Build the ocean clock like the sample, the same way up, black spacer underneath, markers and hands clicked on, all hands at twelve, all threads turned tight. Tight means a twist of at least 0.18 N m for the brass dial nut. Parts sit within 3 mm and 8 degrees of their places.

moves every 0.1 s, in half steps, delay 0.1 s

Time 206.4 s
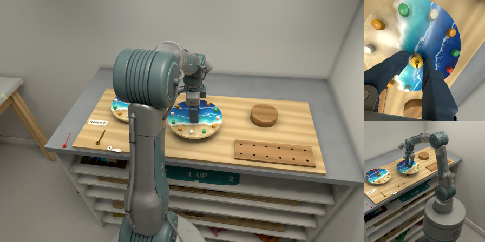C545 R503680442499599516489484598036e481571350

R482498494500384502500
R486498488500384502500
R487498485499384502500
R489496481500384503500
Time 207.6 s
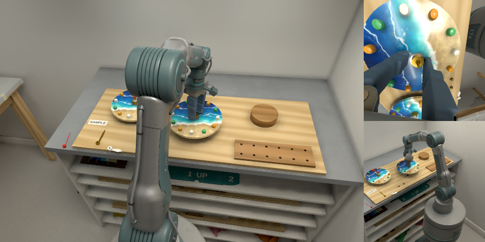C545 R502680433493599485459484410036e483575359

R518498494498384501500
R518496498500384500500
R516496502500384500500
R515498506500384500500
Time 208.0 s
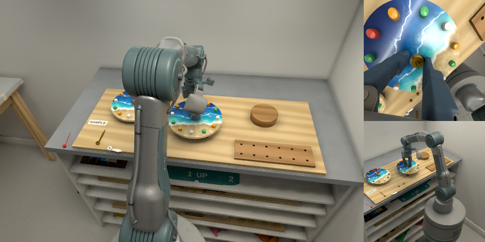C545 R506679433506599485542484411036e481575359

R513500511500386500500
R510498511500392500500
R502498510501424499500
R496500505502462499485
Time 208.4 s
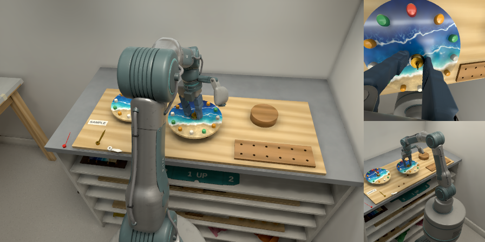C545 R508680436515599494591484462036e480573356

R496500502500486500500
hold
hold
hold
hold
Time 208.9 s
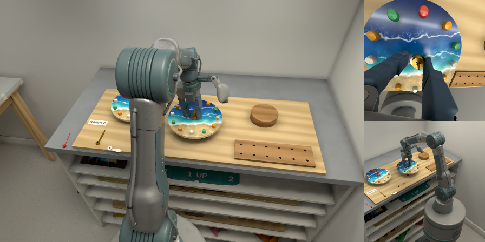C545 R507680436515599494593484468036e479573356

hold
hold
R499498498500508500500
R497498493502546499493
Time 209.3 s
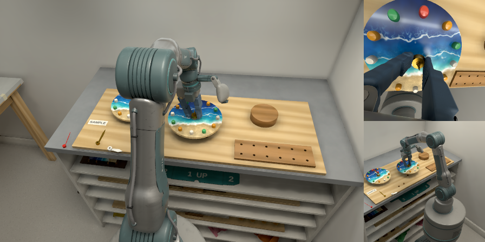C545 R507680436515599494593484467027e479573357

R493496490502588499504
R491496489500608500500
R487498490500612500500
R486498493500612500500
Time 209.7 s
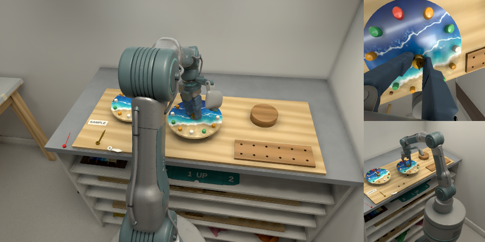C545 R506680434509599486555483418027e481575360

R484498496500612500500
R484498499500612500500
R484498502502612500500
R485498506502612500500
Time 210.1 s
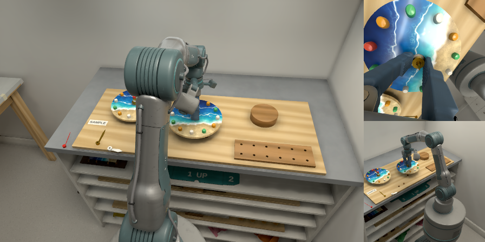C545 R503680433496599483477483404027e483576361

R486498509502612499500
R488498511502612499500
R491498513503612500500
R493498517503610499500
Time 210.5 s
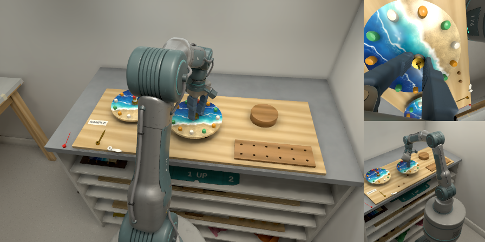C545 R501680435486599491413483453027e484575358

R497498516502610499500
R500498516502612498500
R503498514502612498500
R506498511502612499505
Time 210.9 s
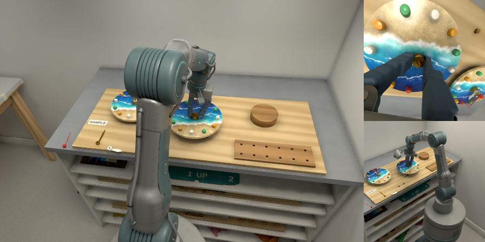C545 R501680438484599505407484532025e484573354

R508498509502612499500
R510498508500612497500
R511498505500612497500
R512498503501612498500
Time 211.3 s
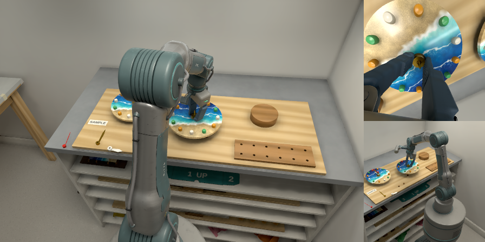C545 R503680440493599514461484591025e482571351

R512498501502612498500
R512496498502612498500
R512496498500612498500
R511496495501612497500
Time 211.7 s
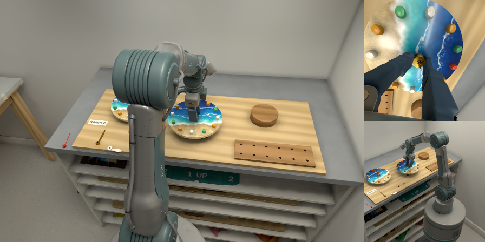C545 R506680440506599515541484590025e480571350

R510496493500612497500
R507498490501612499500
R506498490501604498500
R504498493501566498500
